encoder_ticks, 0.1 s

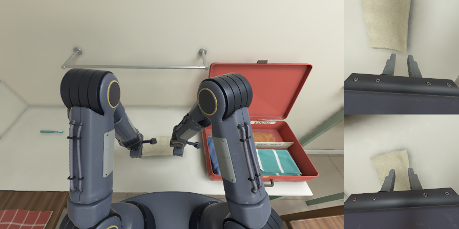R joints -36 55 -14 115 -53 16 -3, 411 -36 90, 21 -1 -98, -97 15 -21, 29. L joints -28 48 -30 125 34 1 62, 401 172 91, 21 0 -98, -98 0 -21, 26. Torso joints 590. Base. Head 0 50. Camera 50 0 820, 64 0 -77, 0 -100 0
1633,2673,1891,3357,1441,2225,2017,29,1732,2595,1707,3476,2437,2059,2756,26,590,0,0,2048,2048,2618

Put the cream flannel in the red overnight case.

1689,2648,1960,3327,1506,2301,2002,33,1693,2582,1635,3454,2426,2148,2755,29,591,0,0,2048,2046,2617
